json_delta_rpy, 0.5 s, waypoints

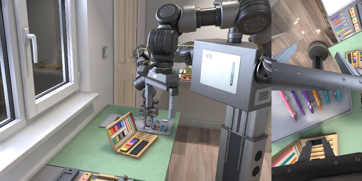R 206 -436 70, 0 0 -100, -57 82 0, 30. L 598 177 458, 0 0 -100, 0 -100 0, 110. Base. Camera 1090 809 756, -51 -81 -29, -85 53 2

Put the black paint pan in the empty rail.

{"right": {"position": {"x": 87.0, "y": 86.1, "z": -3.2}, "rotation": {"roll": 0.0, "pitch": -0.1, "yaw": -2.5}, "grip": 0.25}, "left": {"position": {"x": 0.7, "y": 0.2, "z": -0.5}, "rotation": {"roll": -0.1, "pitch": 0.0, "yaw": 0.0}}}
